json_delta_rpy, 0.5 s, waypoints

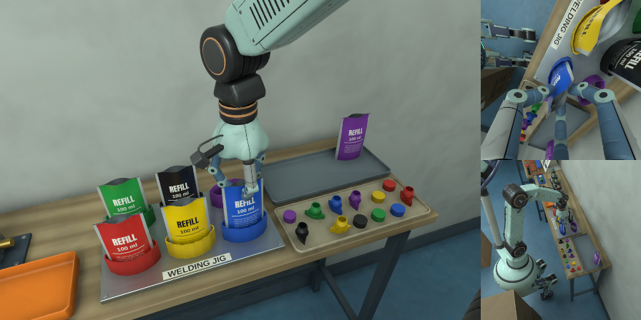R 374 17 132, -1 1 -100, 94 -34 -2, 23, tips 0 -19 146, 18 10 145, -17 9 146. Camera 33 278 523, 63 -48 -61, -63 -78 -4

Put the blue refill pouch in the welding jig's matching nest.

{"arm": {"position": {"x": -0.8, "y": 0.0, "z": -9.1}, "rotation": {"roll": 0.0, "pitch": -0.2, "yaw": 0.0}, "grip": 0.06, "thumb": {"thumb_x": 0.0, "thumb_y": 3.0, "thumb_z": -1.0}, "index": {"index_x": -1.0, "index_y": -2.0, "index_z": 0.0}, "middle": {"middle_x": 1.0, "middle_y": -2.0, "middle_z": -1.0}}}
